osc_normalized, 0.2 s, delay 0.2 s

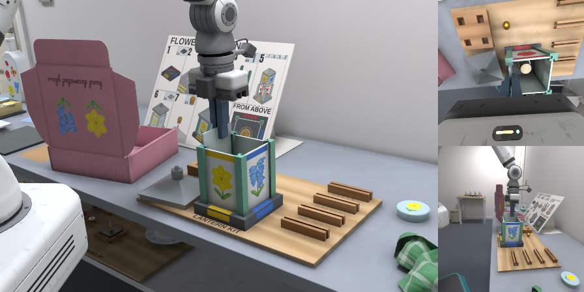R 465 -270 163, 0 1 -100, -53 -85 0, 3. Base. Camera -460 -426 488, 92 16 -35, 15 -99 -6

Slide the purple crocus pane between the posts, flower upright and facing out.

[0.002, 0.000, -0.041, 0.000, 0.000, 0.000, 1.00, 0.000, 0.000, 0.000]
